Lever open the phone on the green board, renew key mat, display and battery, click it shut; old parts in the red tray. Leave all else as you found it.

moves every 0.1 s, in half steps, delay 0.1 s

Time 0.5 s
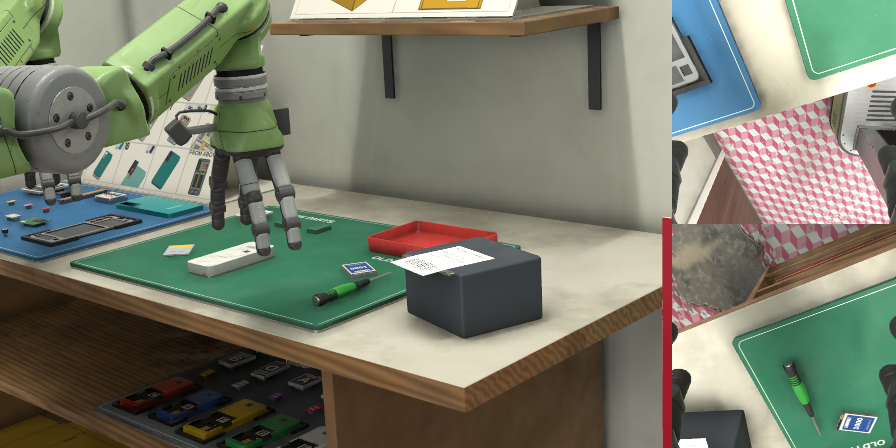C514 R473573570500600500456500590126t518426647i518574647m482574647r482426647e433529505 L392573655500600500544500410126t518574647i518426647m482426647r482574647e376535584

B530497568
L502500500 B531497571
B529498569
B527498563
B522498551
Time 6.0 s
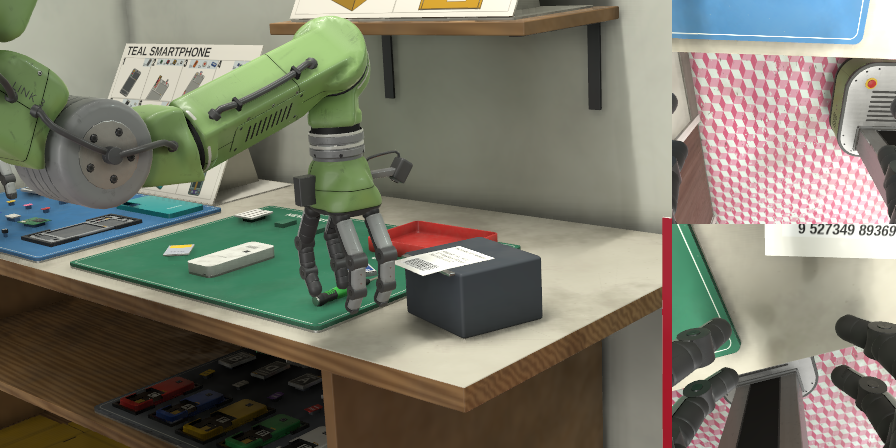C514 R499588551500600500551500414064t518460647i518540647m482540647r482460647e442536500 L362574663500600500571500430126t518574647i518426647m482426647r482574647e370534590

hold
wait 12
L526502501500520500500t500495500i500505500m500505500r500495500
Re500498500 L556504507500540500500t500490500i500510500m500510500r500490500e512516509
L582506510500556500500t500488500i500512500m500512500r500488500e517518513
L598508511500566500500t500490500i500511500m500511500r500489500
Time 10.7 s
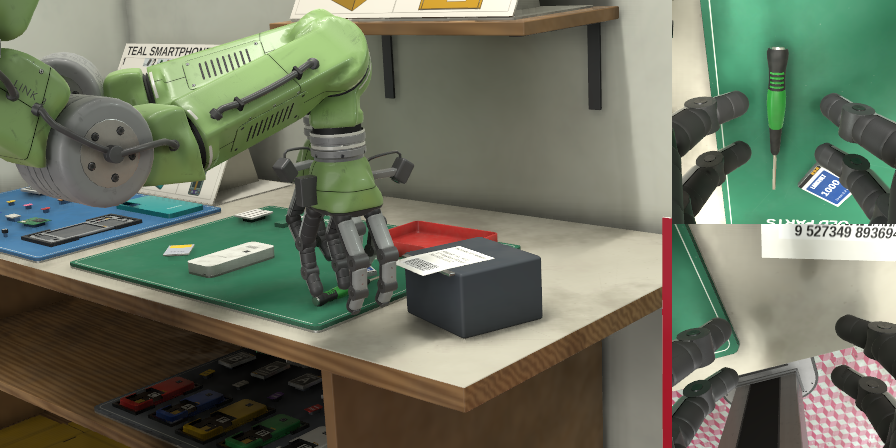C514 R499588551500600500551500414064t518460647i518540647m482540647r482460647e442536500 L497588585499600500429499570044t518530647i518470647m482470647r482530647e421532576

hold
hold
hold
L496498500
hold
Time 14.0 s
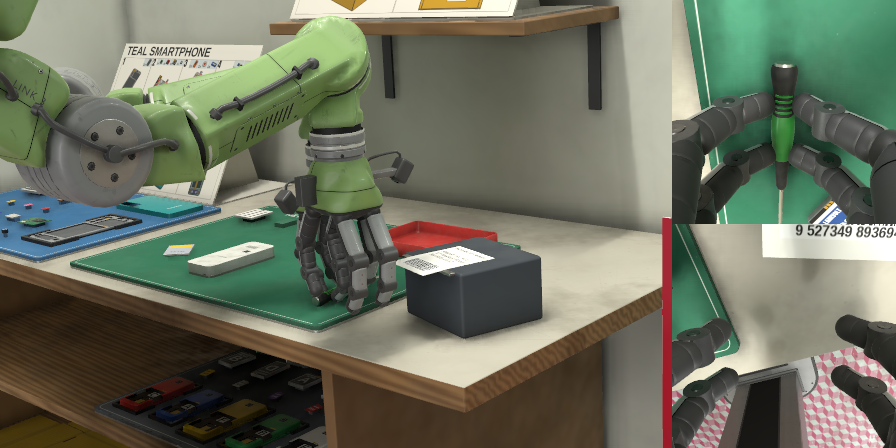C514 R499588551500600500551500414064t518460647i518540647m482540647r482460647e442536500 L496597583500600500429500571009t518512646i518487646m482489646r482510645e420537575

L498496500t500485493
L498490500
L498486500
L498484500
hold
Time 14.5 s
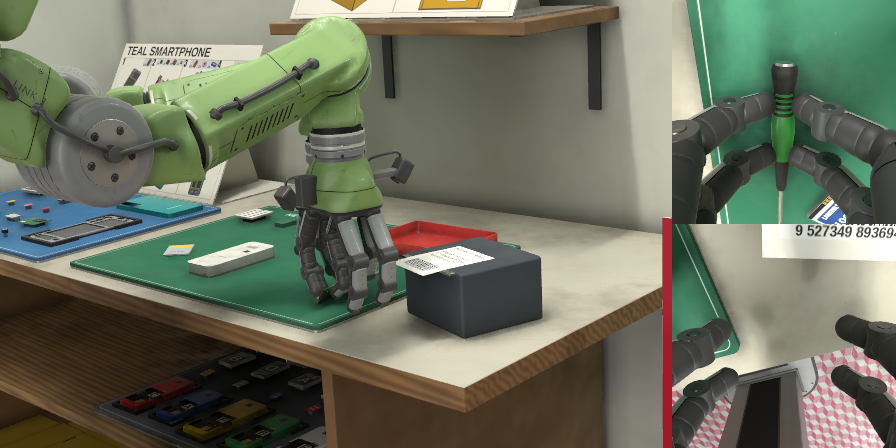C514 R499588551500600500551500414064t518460647i518540647m482540647r482460647e442536500 L496595584500600500429500571009t518512646i518487646m482489646r482510645e420536575

hold
hold
L479484519
L458470538
L433468551498504500500
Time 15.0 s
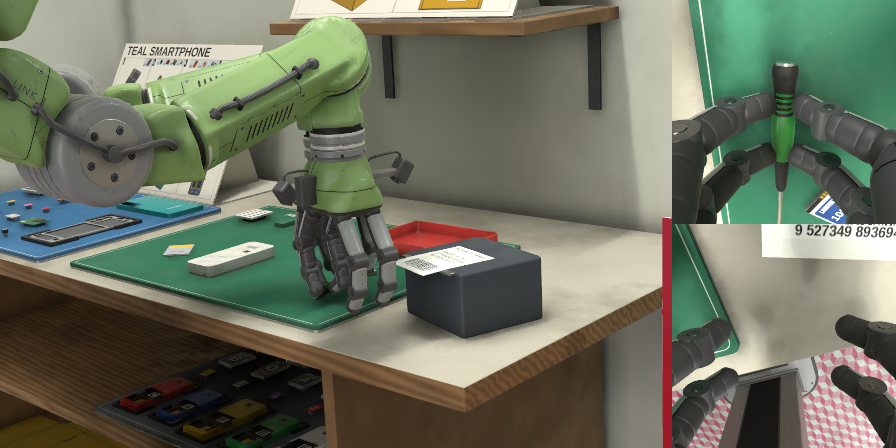C514 R499588551500600500551500414064t518460647i518540647m482540647r482460647e442536500 L495594585500600500429500571008t518512646i518488646m482489646r482510645e418536575

L415474556498510502500
L403486555496516504500
R496498504 L399494549494518506500
R485498523500498500500e508512506 L397500547494520508500
R469496548500494500500e513526513 L397500547496520508500e436504501
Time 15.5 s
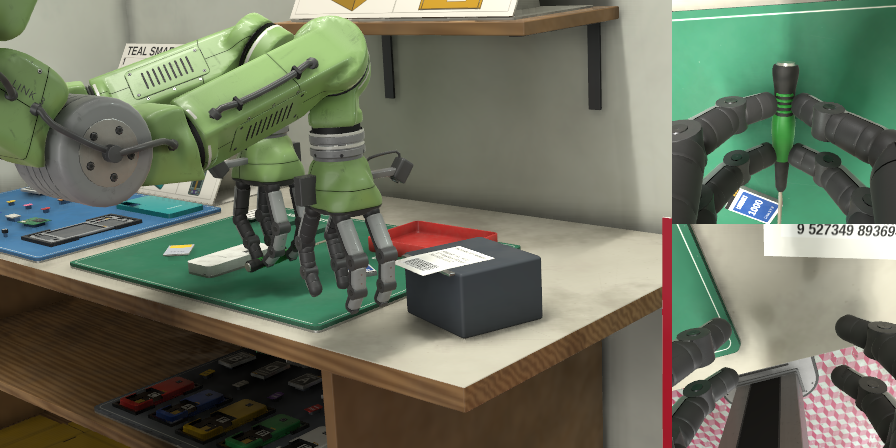C514 R499588552500600500551500414064t518460647i518540647m482540647r482460647e442536500 L474588598499600496436502577008t518511646i518488646m482489646r482510645e401537578

R456494572500492500500 L397500549496520508500
R449494587500492500500 L395500547494522508500
R449492593502492500500 L395498547494522508500
R451496596502492500500e523516553 L398500545496520508500
R455498598502490500500 L404500543496518508500
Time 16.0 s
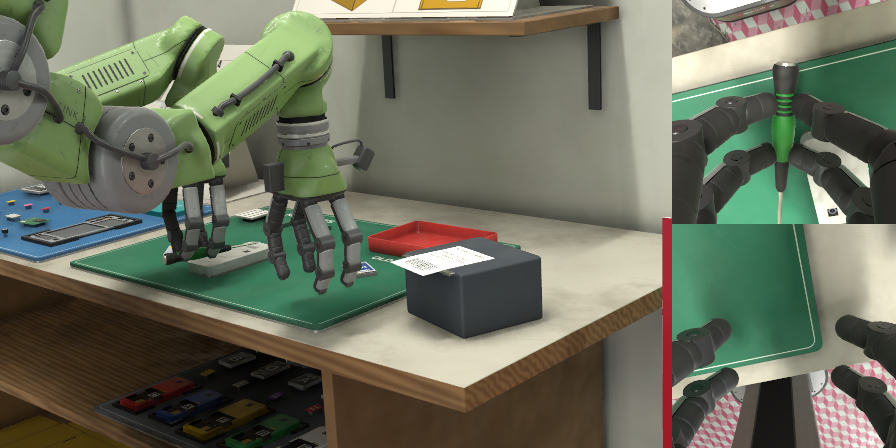C514 R488587570500600499556499417064t518460647i518540647m482540647r482460647e447539507 L447588610493599492452504588007t518511646i518488646m482489646r482510645e385536577

R459498600502490500500 L416500538496518506500
R463500602502492500500 L434500529498514506500
R465500602502492500500 L453498520500510506500
R467500602502490502500 L473498511
R467500602502490502500 L490500503500502502500
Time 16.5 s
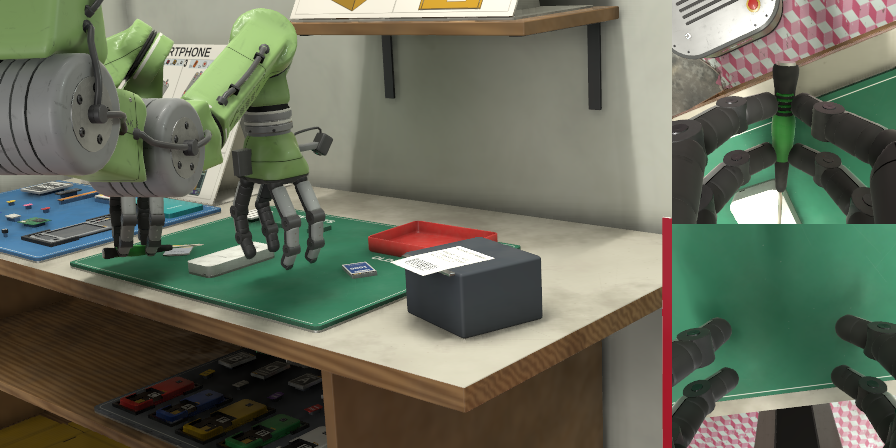C514 R476587599500600499563499423064t518460647i518540647m482540647r482460647e452540531 L427588619487599490464505593007t518511646i518489646m482489646r482510645e377536574

R467500602502492500500
R469500600504492500500
R469498594504492500500
R474498583504492500500
R481500565504494500500
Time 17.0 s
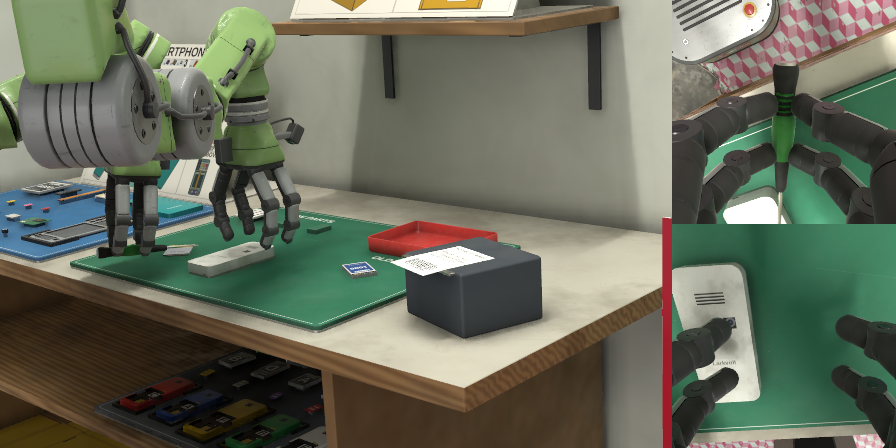C514 R467587626500600499569499428064t518460647i518540647m482540647r482460647e453534553 L426588619487599490465505593007t518511646i518489646m482489646r482510645e377536574

R486500545504496500500
R493498522
hold
R502500496
R502500496500500500500
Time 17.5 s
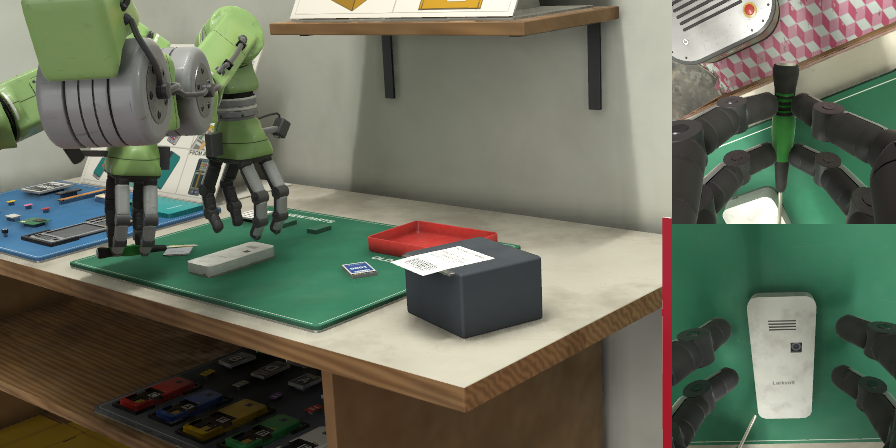C514 R465587634500600500571500429064t518460647i518540647m482540647r482460647e452532558 L426588619487599490465505593007t518511646i518489646m482489646r482510645e377536574

hold
hold
hold
hold
L500498494t500485493i500521490m500519492
R502498496
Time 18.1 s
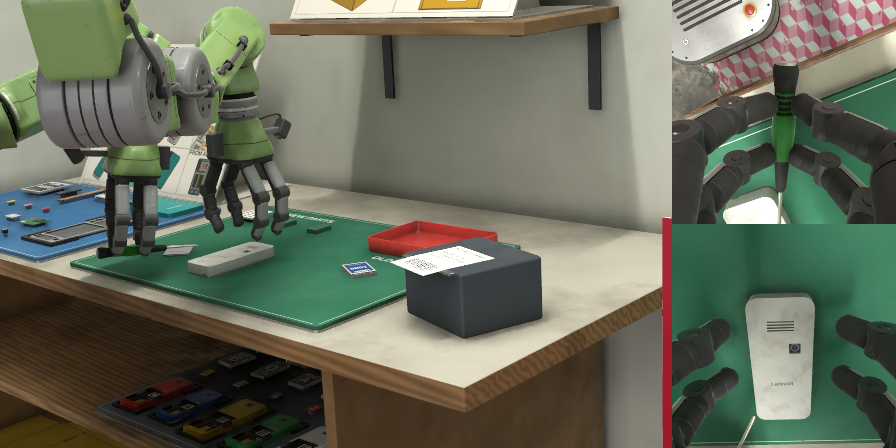C514 R465588634500600500571500429064t518460647i518540647m482540647r482460647e452531558 L426588619487599490465505593007t518511646i518489646m482489646r482510645e377536574

hold
hold
hold
R496510500t500503500i500496500m500496500r500504500
R494522500t500511498i500485498m500485498r500515498 L500498496
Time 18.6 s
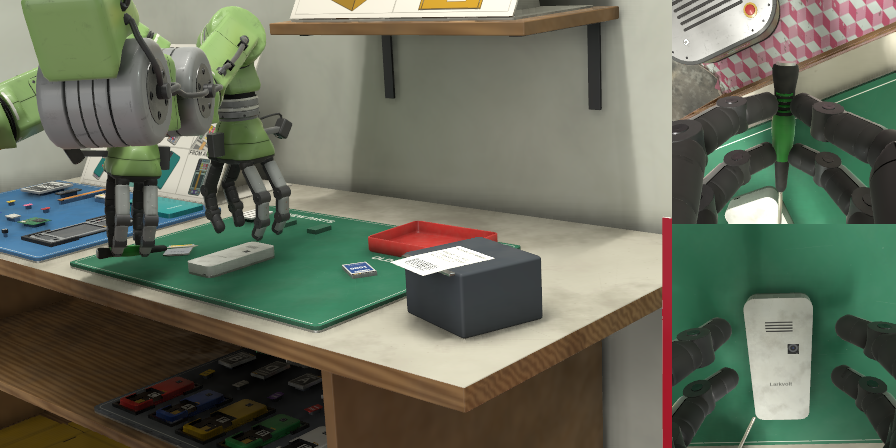C514 R465588634500600500571500429064t518460647i518540647m482540647r482460647e453531558 L426588619487599490465505593007t518511646i518489646m482489646r482510645e377536574

R494528500t500504500i500495500m500495500r500505500
R498526498t500498500i500503500m500503500r500497500
R500522498
R500518498
R500512498
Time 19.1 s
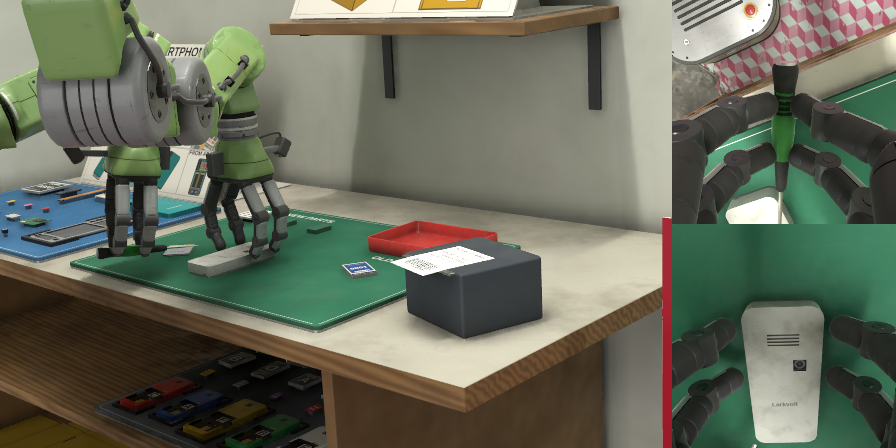C514 R464595634500600500571500429059t518463646i518537646m482537646r482463646e452534558 L426588619487599490465505593007t518511646i518489646m482489646r482510645e377536574

R500508496
hold
hold
hold
Rt500505500i500495500m500495500r500505500
Ri500490500m500490500r500510500
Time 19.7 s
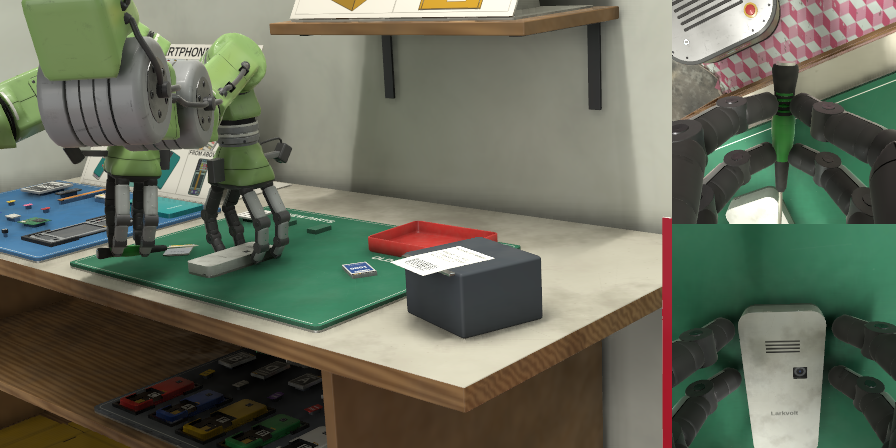C514 R464596634500600500571500429059t518462646i518538646m482538646r482462646e452535558 L426588619487599490465505593007t518511646i518489646m482489646r482510645e377536574

Rt500505500i500495500m500495500r500505500
Rt500505500i500495500m500495500r500500501
Rt500502500r500504500
R498498498t500508498i500486497m500486497r500515497
R498492498t500515496i500478494m500478494r500524493
R502486498500502500500t500517496i500476493m500476493r500525493
R512484499500514500500t500516496r500524493
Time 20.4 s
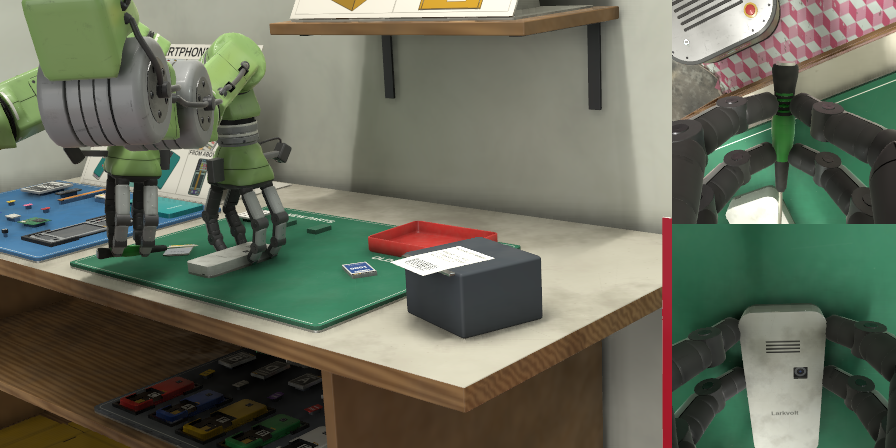C514 R464596634500600500571500429047t518468646i518531646m482531646r482468647e452535558 L426588619487599490465505593006t518511646i518489646m482489646r482510645e377536574

R524488499500528500500m500476493
R538492500500542500500t500515496i500476493
R546498500500552500500
R540502502500544500500
R526508499500530500500
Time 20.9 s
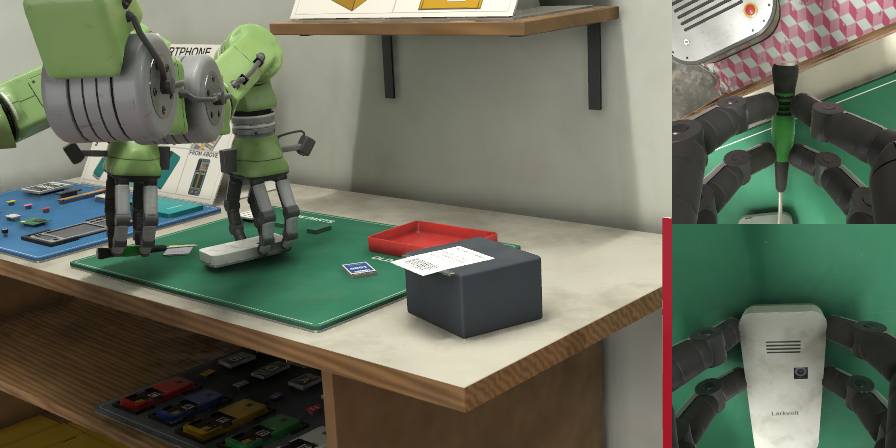C514 R471594635500600500548500412046t518469646i518531646m482531646r482469646e455534560 L426588619487599490465505593006t518511646i518489646m482489646r482510645e377536574

R512510499500516500500
R504508496
R500504498
R498500498
hold
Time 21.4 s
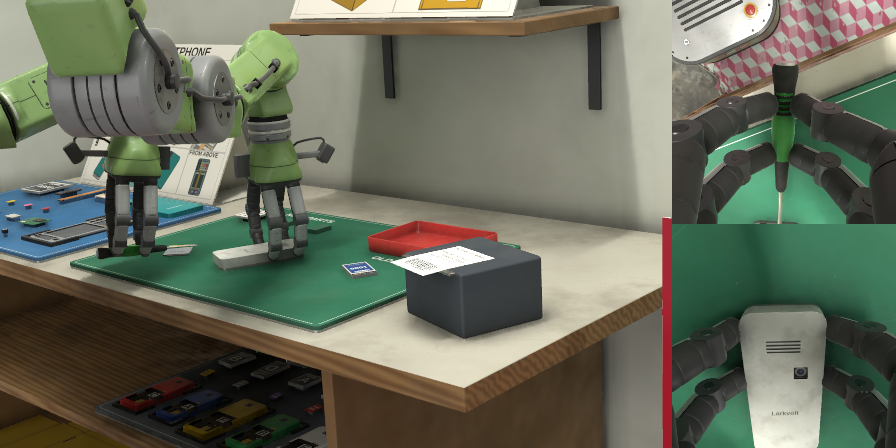C514 R475596635500600499535499406046t518469646i518531646m482531646r482469646e457534561 L426588619487599490465505593006t518511646i518489646m482489646r482510645e377536574

hold
hold
L513512485
L523524475
L519532479
L509532488
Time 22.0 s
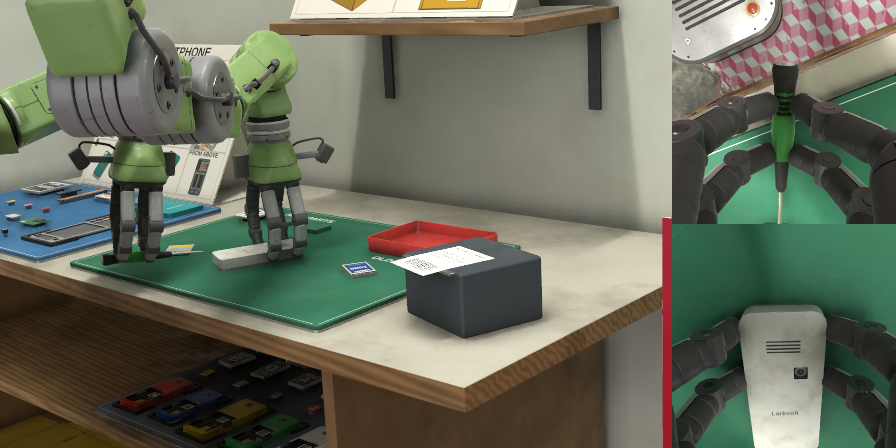C514 R475596635500600499535499406046t518469646i518531646m482531646r482469646e457534560 L429592616486599490465505593006t518511646i518489646m482489646r482510645e378539574

L502522494
hold
hold
hold
L506496500498500500500
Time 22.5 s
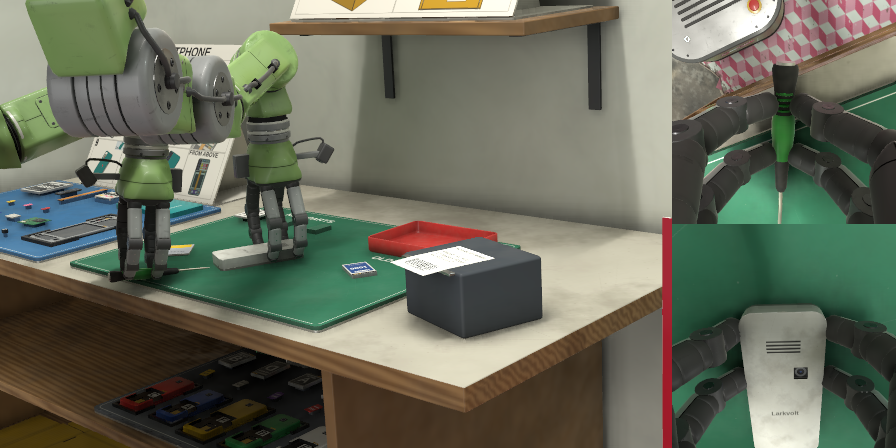C514 R475596635500600499535500406046t518469646i518531646m482531646r482469646e457534560 L430596615487599490465505593006t518511646i518489646m482489646r482510645e378541574

L512494505496498500500
L514494505496498502500
L510496503
L506498500
L502502500
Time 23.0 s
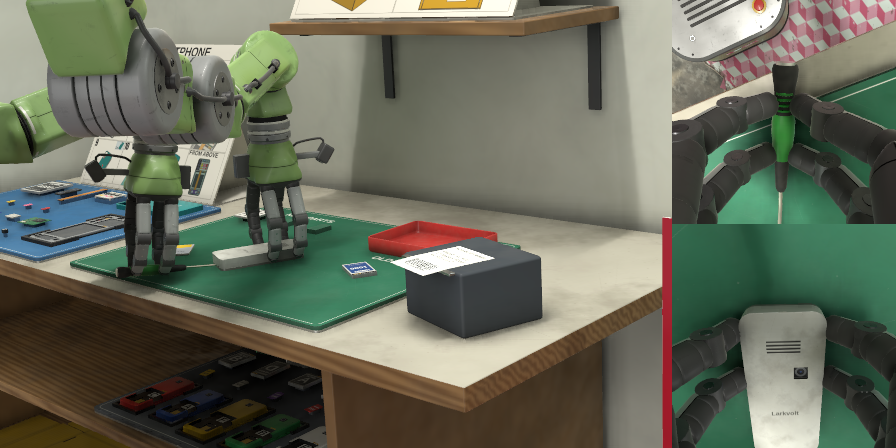C514 R475596635499600499535500406046t518469646i518531646m482531646r482469646e457534560 L433595616486598487464507593006t518511646i518489646m482489646r482510645e381540576

hold
L500502498
L502500498
L504500498
L504500500
